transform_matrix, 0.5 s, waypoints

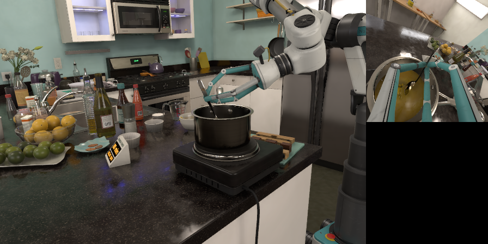R 716 -94 223, 76 -53 -38, -54 -84 10, 0, tips 0 -8 198, 3 2 198, -4 2 199. Base. Camera 1134 529 371, -45 -85 -28, -87 48 -5
matrix: 0.366 -0.537 0.760 0.716 -0.127 -0.838 -0.531 -0.094 0.922 0.098 -0.375 0.223; gripper: 0.000; thumb: 0.000 -0.008 0.198; index: 0.003 0.002 0.198; middle: -0.004 0.002 0.199
base: 0.000 0.000 0.000

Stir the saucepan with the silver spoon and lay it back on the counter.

matrix: 0.308 -0.546 0.779 0.727 -0.159 -0.837 -0.523 -0.087 0.938 0.037 -0.345 0.224; gripper: 0.041; thumb: 0.000 0.015 0.188; index: -0.028 -0.016 0.180; middle: 0.028 -0.016 0.180
